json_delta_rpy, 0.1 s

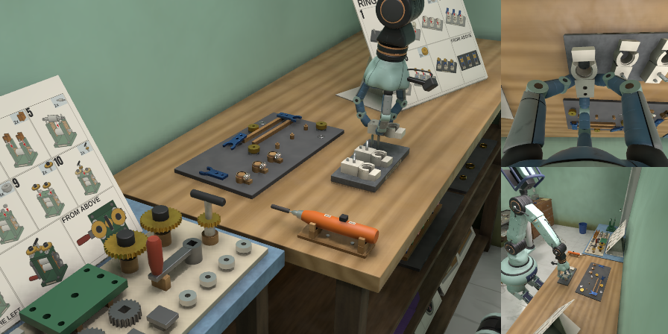R 395 -20 71, 10 -1 -99, 51 86 4, 30, tips 0 -22 146, 20 11 146, -21 12 146. Base. Camera -14 1125 584, 48 -75 -46, -85 -53 -2

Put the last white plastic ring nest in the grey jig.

{"arm": {"position": {"x": 0.1, "y": -0.2, "z": -2.2}, "rotation": {"roll": 0.0, "pitch": 0.0, "yaw": 0.2}, "grip": 0.11, "thumb": {"thumb_x": 0.0, "thumb_y": 1.2, "thumb_z": -0.2}, "middle": {"middle_x": 0.9, "middle_y": -1.1, "middle_z": -0.4}}}
